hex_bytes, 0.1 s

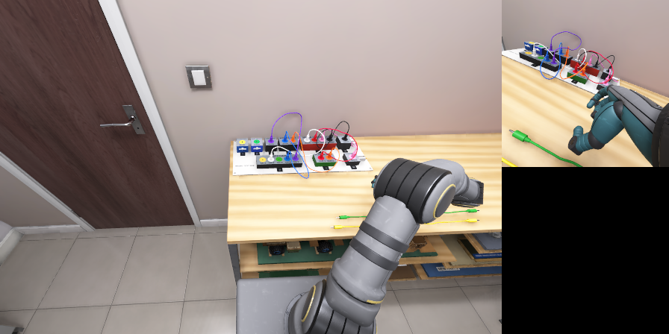R 420 562 401, -49 87 0, -1 -1 100, 25, tips 14 13 90, 13 66 92, 5 36 62. Base. Camera 645, 0 73 68, 100 0 0

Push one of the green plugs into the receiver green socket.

7FC7F87FF800800800B02800800800800800800800800800800800800
